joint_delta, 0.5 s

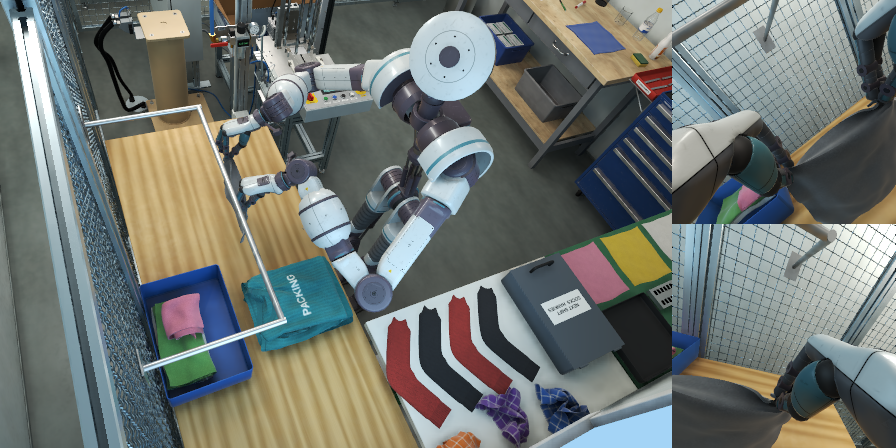R joints 32 50 -27 131 21 -82 65, 615 -243 305, 31 14 -94, 92 -27 27, 0, tips 19 46 153, 30 61 154, 6 64 155. L joints 60 32 -64 124 17 -88 63, 620 -25 295, 27 -5 -96, -95 16 -27, 0, tips 23 -47 153, 31 -66 156, 6 -62 153. Torso joints 569. Base. Camera 949 876 1669, -36 -44 -82, -90 39 19

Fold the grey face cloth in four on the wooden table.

R485516502518502501515500t506533486i498480491m501488494 L495501497517496484505500t503467486i497525488m501506497 B500500500
